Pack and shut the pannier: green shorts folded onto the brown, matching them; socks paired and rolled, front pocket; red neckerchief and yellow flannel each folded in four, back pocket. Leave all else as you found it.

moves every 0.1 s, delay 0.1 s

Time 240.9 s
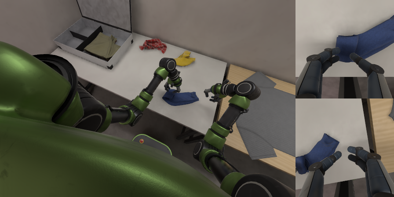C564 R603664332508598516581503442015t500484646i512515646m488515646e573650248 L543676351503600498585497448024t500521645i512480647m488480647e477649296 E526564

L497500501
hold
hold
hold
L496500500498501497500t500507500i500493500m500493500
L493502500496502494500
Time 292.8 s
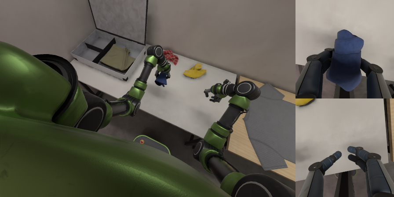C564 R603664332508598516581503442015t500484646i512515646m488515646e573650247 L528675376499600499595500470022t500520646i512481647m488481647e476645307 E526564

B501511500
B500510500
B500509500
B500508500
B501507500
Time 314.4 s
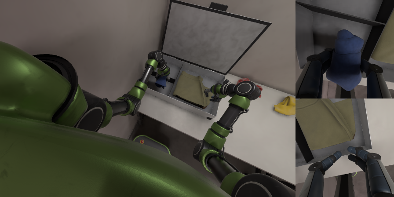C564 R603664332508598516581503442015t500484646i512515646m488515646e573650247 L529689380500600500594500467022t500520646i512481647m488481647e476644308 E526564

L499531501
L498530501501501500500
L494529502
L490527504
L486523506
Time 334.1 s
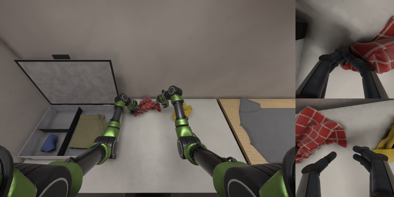C552 R529695384500598518600500498040t500471645i512528646m488528647e553648288 L469716380500600501592499539000t500505645i512503645m488496647e449648287 E500552

L499484490504501501500
L499483486506501500500
L499484482506502500500
L499487480506502500500
L499490480506503501500
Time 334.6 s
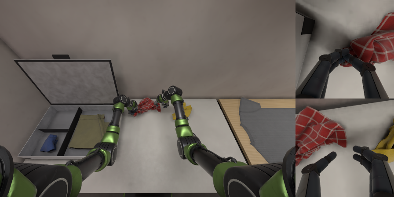C552 R529695384500598518600500498040t500471645i512528646m488528647e554648287 L469710375500600508593497538000t500505645i512502645m488496647e448653276 E500552

L499493482505502501500
L499496485
L499498491502501500500
L500499495
L500499498
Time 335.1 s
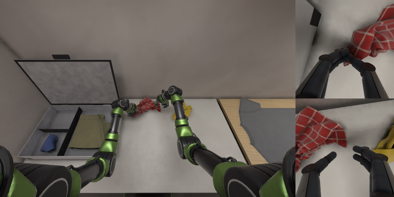C552 R529695384500598518600500498040t500471645i512528646m488528647e554648288 L469708369499599513593496535000t500505644i512502645m488496647e448655269 E500552

hold
hold
L500499493
L501499485501501500500
L501498474502501500500
L502498467503502500500
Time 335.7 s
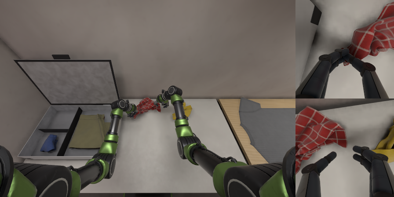C552 R529695384500598518600500498040t500471645i512528646m488528647e553648287 L469708367499599514594496534000t500505644i512502645m488496647e448656265 E500552

L502497460504502500500
L503497457504502501500
L503497454504502501500
L503497454504502501500
L503498454504503500500
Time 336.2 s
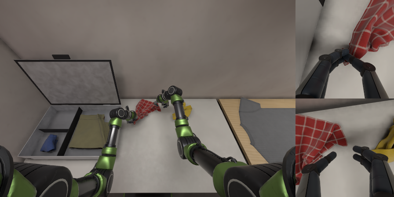C552 R529695384500598518600500498040t500471645i512528646m488528647e554648288 L470707353499598519595495532000t500505644i512502645m488496647e447658250 E500552

L503498454504503500500
L503498454504503500500
L502497453504502500500
L502497454504502500500
L502497454504502500500
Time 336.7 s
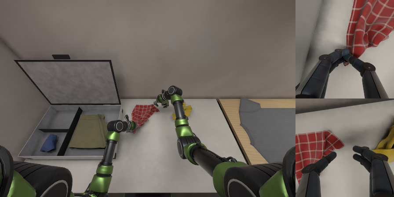C552 R529695384500598518600500498040t500471645i512528646m488528647e554648288 L471706332500597525596493528000t500504644i512502645m488496647e445657225 E500552

L503497457504502501500
L502498462503502501500
L502498470
L501499477502501500500
L501499486
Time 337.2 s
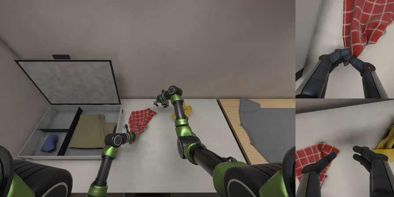C552 R529695384500598518600500498040t500471645i512528646m488528647e554648288 L472705317499595530597493525000t500504644i512502645m488496647e441653210 E500552

hold
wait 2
Lt500475484m500522488
Lt500483489i500510493m500515491
Lt500501497i500493499m500498497
Lt500515501i500484501m500485500
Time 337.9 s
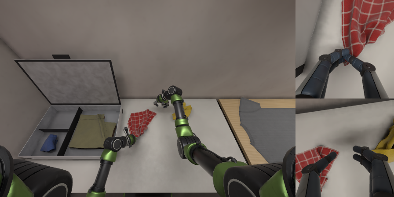C552 R529695384500598518600500498040t500471645i512528646m488528647e554648288 L473705315500595531597492525000t500504644i512502645m488496647e441652208 E500552

Lt500518502i500480502m500483501
Lt500517503i500483502m500485502
Lt500507501m500493501
Lm500498500
Lt500499500
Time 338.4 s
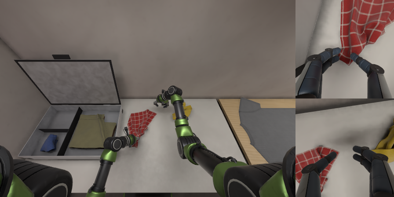C552 R529695384500598518600500498040t500471645i512528646m488528647e554648288 L472705315500595531597492525026t500523646i512481647m488479647e441652208 E500552

hold
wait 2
R497500498499502501500t500504500i500496500m500495500 L499494504499501500500
R495501496499503501500 L498487511498501500500
R491502493498505501500t500504500i500496500m500495500 L496478520497502501500
R489502492498507501500t500504500i500496500m500496500 L495474527496502501500
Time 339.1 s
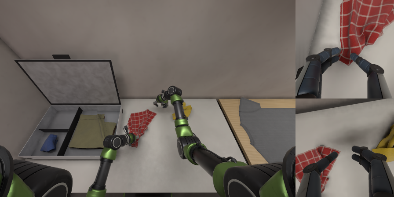C552 R527696383500599517600501496032t500475645i512525646m488523647e553648288 L472702318500596529597493524026t500522646i512479647m488479647e442653212 E500552

R488502491497508502500i500498500 L495477534495503501500
R488503491497508502500t500510497i500493498m500492498 L495483538494503501500
R489504491498507501500t500502500i500499500m500498500 L496490542494503501500
R489504491498507501500t500507498i500495499m500495498 L496495544494502501500
R490503492498506501500t500496502i500501501m500503501 L497498545495502500500
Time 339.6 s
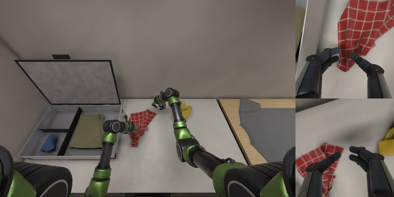C552 R523697380500599513599502485020t500482644i512520646m488518646e552649284 L470696333500598522598496520026t500522646i512479647m488479647e446658233 E500552

R490503492498506501500 L497500546495502500500
R491503492499505501500i500502501 L498501547495502500500
R492503493499505500500 L498503549495502501500
R492503494499505500500m500501500 L498504550495502501500
R493503495498506500500 L498506551496502501500
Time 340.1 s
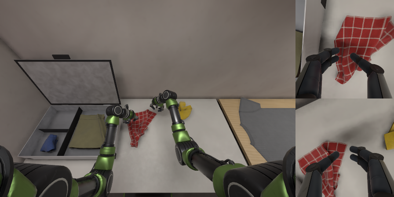C552 R519699377500599511597503477026t500478646i512520646m488520647e551650282 L469697353500599514598498518026t500522646i512479647m488479647e447658257 E500552

R494503495498505501500 L499507548496502500500
R496503495499505501500 L499507544497502500500
R498502496499504501500 L500506535497502500500
R499501497 L500505526
R499500498 L500503515
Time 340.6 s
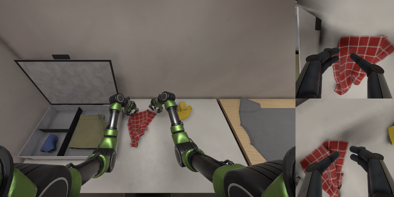C552 R517700375499600509596503471026t500478646i512520646m488521646e550651280 L468700370500600509599499515026t500522646i512479647m488479647e448653276 E500552

hold
hold
hold
hold
R500503501499502500500 L500503502499499500500
R499508504498504500500 L499507505498498500500
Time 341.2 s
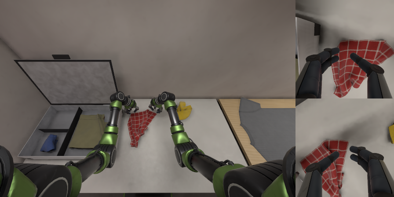C552 R517700375499600508595503470026t500478646i512520646m488521646e550651280 L468701372500600509599499515026t500522646i512479647m488479647e448652278 E500552

R497514506496507500500 L499513508496497500500
R496518507495508500500 L498518509495496500500
R496522507495509500500 L499521508494495500500
R497524505495509500500 L499524506495495500500
R498524503497507500500 L499523504
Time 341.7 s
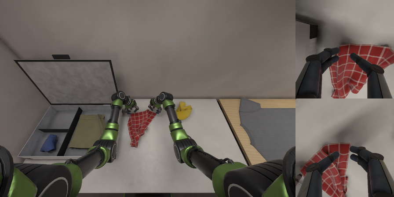C552 R516707378500600502592501461026t500478646i512520646m488521646e549649284 L468707375500600502598500520026t500522646i512479647m488479647e448650283 E500552

R499522501 L500522501
R500518499500502500500 L500517500
R500513499 L500513499500500500500
R500507499500501500500 L500508499
hold
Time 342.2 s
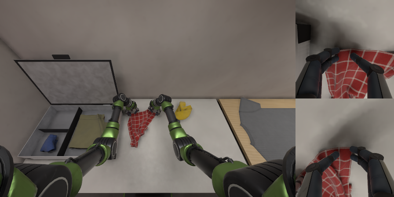C552 R515716379500600500590500456026t500478646i512520646m488521646e548648287 L467715376500600500598500522026t500522646i512479647m488479647e448648286 E500552

hold
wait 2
R500500499
R500501499 L500500499
L500501499
R500501499
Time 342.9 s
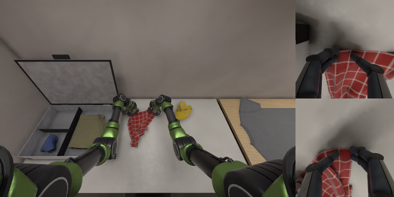C552 R515716379500600500590500456026t500478646i512520646m488521646e548648287 L467716376500600500598500522026t500522646i512479647m488479647e448648286 E500552

R500501499 L500501500
R500502499 L500501499
L501501499
R501502499 L501501499
hold
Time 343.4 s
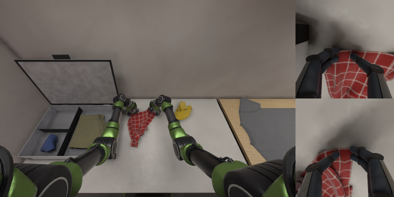C552 R515717379500600500590500456025t500478645i512520646m488521646e548648287 L467717376500600500598500522026t500522646i512479647m488479647e448648286 E500552

Rt500499500
L500501499m500501500
hold
Rt500503500i500496500m500496500 Lt500496500i500505500m500504500
Rt500504500 Lt500495500m500505500
R500501499t500504500i500496500m500496500 Lt500495500i500505500m500505500
Rt500504500i500496500m500496500 L500501499t500495500i500506500m500505500
Rt500504500i500496500m500496500 Lt500495500i500506500m500504500
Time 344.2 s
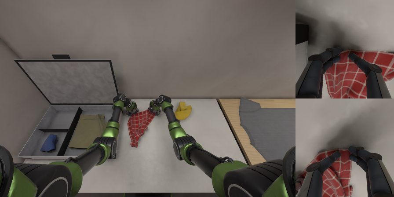C552 R515717379500600500590500456018t500482645i512516646m488517646e548647287 L468717376500600500598500522016t500517645i512484647m488484646e448648287 E500552

Ri500496500m500496500 Lt500495500i500506500m500504500
Rt500504500i500496500m500496500 Lt500495500i500506499m500504500
Ri500496500m500496500 Lt500495500i500506499m500504500
Rt500503501i500496501m500496501 Lt500496500i500505500m500504500
Rt500503501i500496501m500496501 L500502499t500496500i500504500m500504500
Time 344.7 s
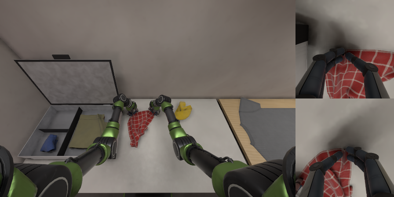C552 R515717379500600500590500456007t500487645i512511646m488511646e548647287 L468717376500600500598500522002t500510645i512492646m488489646e448648286 E500552

Rt500504500i500495500m500495500 Lt500495500i500505500m500505500
Rt500505500i500494500m500494500 L500501499t500495500i500506500m500505500
Rt500505500i500495500m500495500 Lt500500499m500505500
Rt500505500i500495500m500495500 L499502498m500506500
Rt500505498i500495498m500495498 Lt500500499i500503498m500506499
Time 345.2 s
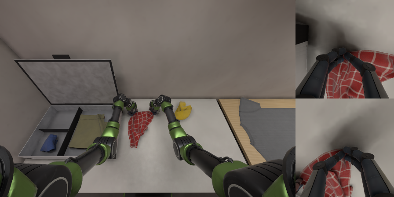C552 R515716379500600500590500456000t500492646i512505647m488505647e548647288 L468716376500600500598500522000t500508646i512496648m488494647e448648287 E500552

Rt500516491i500486493m500486493 Lt500492497i500507497m500504498
R501501499t500526484i500478488m500479488 Lt500482492i500515493m500510494
Rt500528482i500476487m500477487 Lt500473485i500522488m500518490
Ri500477487 L500501499t500472482i500524486m500520488
R500501499
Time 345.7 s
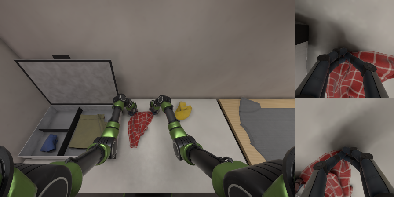C552 R515717379500600500590500456000t500494645i512503647m488503646e548647287 L467717376500600500598500522000t500507645i512497647m488497646e448648286 E500552

Lt500473483
Lm500519489
hold
hold
R502494497502499500500 L501494497501500500500
R503487495503498500500 L502486495503501500500
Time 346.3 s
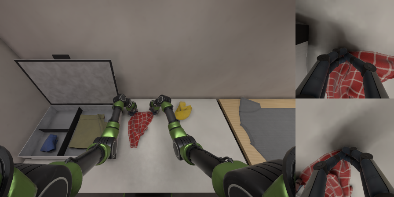C552 R515716379500600500590500456000t500494645i512503646m488503646e548648287 L467717376500600500598500522000t500506645i512497647m488497646e448648286 E500552

R506475492506497500500 L504475493506501500500
R507467489507496500500 L505466492508502500500
R509460488509495499500 L506460491509502500500
R509456488510494499500 L506456491509503500500
R510454489510494499500 L507455492510503500500
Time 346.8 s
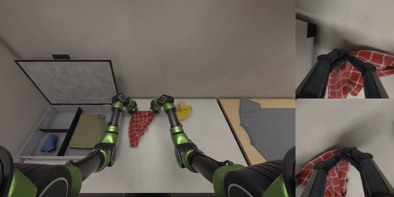C552 R518705376500600509592503461000t500494645i512503646m488503646e550651280 L469705374500600509598498520000t500506645i512497647m488497646e448651279 E500552

R510454491510494499500 L507454493510503501500
R510454493510494499500 L507453494510502501500
R509454494510494499500 L507453495510502501500
R509453495510494499500 L507453496510502500500
R509453496511495499500 L507454497511502500500
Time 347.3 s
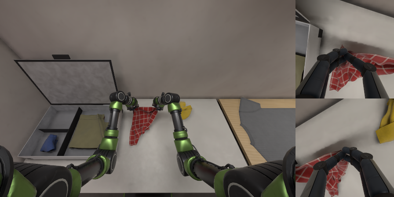C552 R522687373500597524595508469000t500494645i512502646m488503646e552654272 L472686372499597524599497516000t500506645i512498647m488497646e449654272 E500552

R509453498511495498500 L507453498511502500500
R509454498511496498500 L507453498512502501500
R509454498511496498500 L507453499512502501500
R509454498512497498500 L507454499512501501500
R509453499512497498500 L507453499511501501500
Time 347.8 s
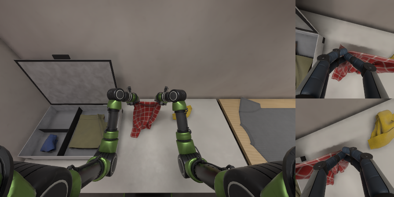C552 R525667373500592539597510477000t500494645i512502646m488503647e553655270 L475667372499592539599495512000t500506645i512498647m488497646e450655270 E500552

R508453499512497498500 L507453500511501501500
R508453500511496498500 L507452501512501501500
R508454501511496498500 L507453502512501501500
R508456501511496498500 L506457502511501500500
R507461501510497498500 L506462502510502500500
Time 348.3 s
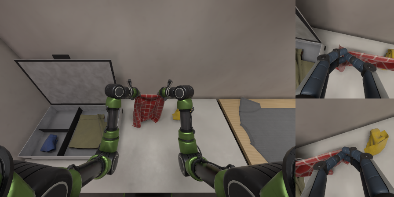C552 R529648374500584554598511484000t500494645i512502646m488503647e554654271 L478648373499584554599495510000t500506645i512498647m488497646e451654272 E500552

R505469501508498499500 L505469501508501500500
R504477501506499499500 L503476501506501501500
R502486500 L502485500
hold
R500497499
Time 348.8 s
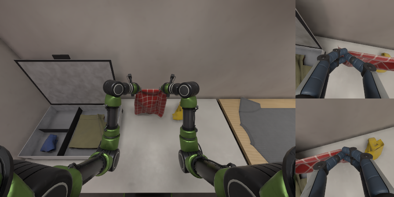C552 R531637375499579562599511487000t500494645i512502646m488503647e554653275 L479637374499579561600495508000t500506645i512498647m488497646e452653276 E500552

hold
hold
hold
hold
hold
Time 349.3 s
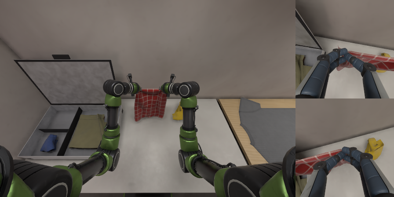C552 R531637375499579562599511487000t500494645i512502646m488503647e554653275 L479637374499579561600495508000t500506645i512498647m488497646e452653276 E500552

hold
R500501494499499500500 L500502494
R500504487498499499500 L500505488499500500500
R500508479497498499500 L500508479497500500500
R500511472496498498500 L501512472495500500500
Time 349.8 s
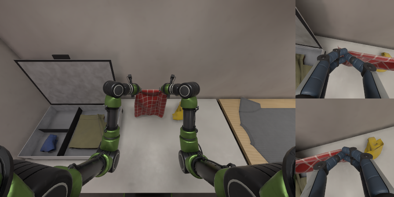C552 R531638373499580561599510488000t500494645i512502646m488503647e554654274 L479638372499579561600495508000t500506645i512498647m488497646e452653274 E500552

R500515468494497499500 L501515468494500500500
R500518467493498499500 L501519466494500500500
R500521467493498499500 L501521467493500500500
R500523468493499499500 L500524468493500500500
R500525469493500499500 L500525470493500500500
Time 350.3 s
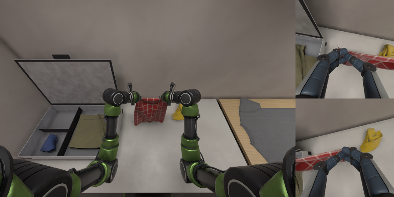C552 R531646359499585553599507490000t500494645i512502646m488503647e555657263 L480646358499585553600495509000t500506645i512498647m488497646e451656263 E500552

R500527470493500500500 L500528470493500500500
R500529471493500500500 L500529471493500500500
R500530472492500500500 L500530472493500500500
R500531472492500500500 L500530473493500500500
R500532473492500500500 L500531473492500500500
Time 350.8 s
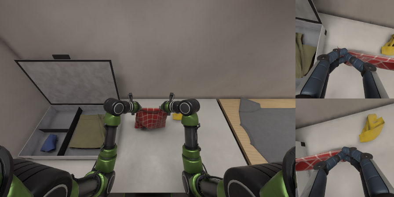C552 R531658348499590544599506490000t500494645i512502646m488503647e556658251 L480658347499589545600496509000t500506644i512498647m488497646e448658251 E500552

R500532473493500500500 L500532472492500500500
R501532473493500500500 L500532472493500499500
R501531472493500500500 L500532472493500499500
R501531471493500500500 L500531472493500500500
R500531471493500500500 L500531472493500500500
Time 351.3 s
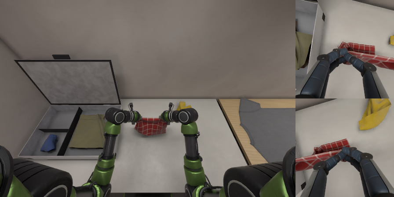C552 R531670338499593536599505489000t500494645i512502646m488503647e558659241 L480670337500593536599496509000t500506644i512498647m488497646e446659241 E500552

R500530471493500500500 L500530472493500500500
R500529471493500500500 L500530471494500500500
R500528471494500500500 L500529471494500500500
R500529471494500500500 L500529470494500500500
R500529470494500500500 L500528471494500500500
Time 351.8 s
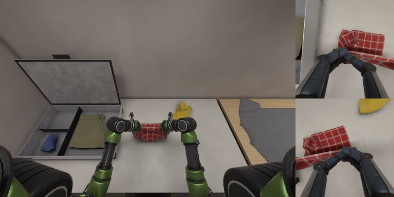C552 R531684325499597526599504488000t500494645i512502646m488503646e559657227 L480684324500596526599498510000t500506644i512498647m488498645e443657228 E500552

R500529470494500500500 L500528470494500500500
R500528470494500500500 L500528470494500500500
R500528471494500500500 L500529470494500500500
R501528471494500500500 L501529471494500500500
R501529470494500500500 L501529471493500500500
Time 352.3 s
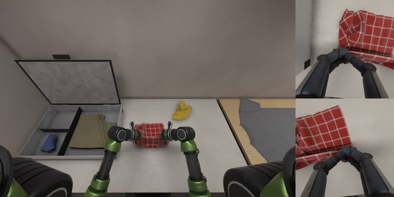C552 R531696313499598517599503488000t500494645i512502646m488503646e561655217 L480696312500598518599498510000t500506644i512498647m488498645e440655219 E500552

R501529471494500500500 L500529471493500500500
R500529471493500500500 L500529471493500499500
R500529472492500500500 L500529472492500499500
R500527474491500500500 L500527474492500500500
R500525477492500500500 L500524477492500500500
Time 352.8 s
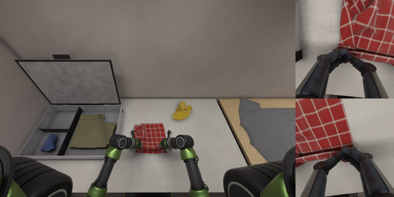C552 R532708301500600507599501488000t500494645i512502646m488503646e562652210 L481708301500600507599499510000t500506644i512498647m488498645e437653213 E500552

R500520482493500500500 L500519482493500500500
R500514487495500500500 L500515487495500500500
R500508492 L500509492497500500500
hold
R500501498
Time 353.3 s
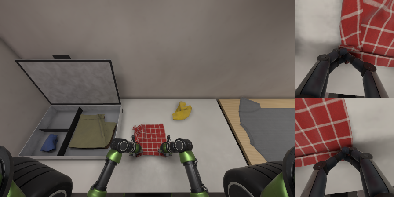C552 R532714296500600501599500488000t500494645i512502646m488503646e563651208 L481714295500600501599500510000t500506644i512498647m488498645e436653212 E500552

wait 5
R500501500 L500500500
hold
hold
hold
Lt500475484i500522487m500518490
Lt500484490i500513492m500509494
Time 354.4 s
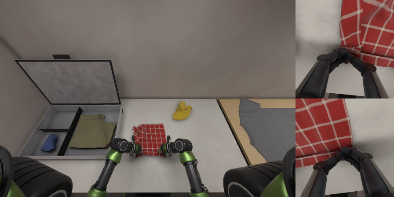C552 R532714296500600500599500488000t500494645i512502646m488503646e563651208 L481714295500600501599500510000t500506644i512498647m488498645e436653212 E500552

Lt500502498i500495498m500493499
Lt500516501i500483500m500484501
Lt500519502i500480500m500481502
Lm500485502
Lt500506501i500493500m500493501
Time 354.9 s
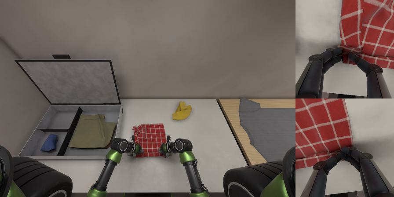C552 R532714296500600500599500488000t500494645i512502646m488503646e563651208 L481714295500600501599500510026t500523645i512480646m488480646e436653212 E500552

Lt500501500
Lt500499500
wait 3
L497496500501500500500
L495491500502500500500
L492485500504500500500
L490481500505500500500
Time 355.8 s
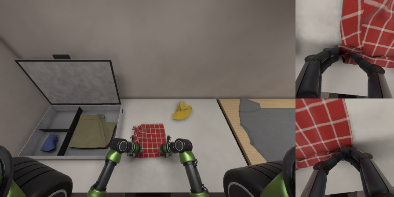C552 R532714296500600500599500488000t500494645i512502646m488503646e563651208 L480713295500600502599500510028t500523645i512478646m488478647e436652210 E500552

L488477501506500500500
L488475503507500500500
L490476506506500500500
L492478508505500501500
L494482508504500501500
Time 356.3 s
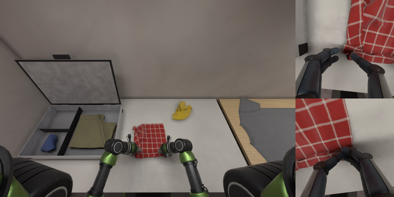C552 R532714296500600500599500488000t500494645i512502646m488503646e563651209 L475703297500599510599498510028t500523645i512478646m488478647e438650206 E500552

L495487507
L497492504502500500500
hold
hold
hold
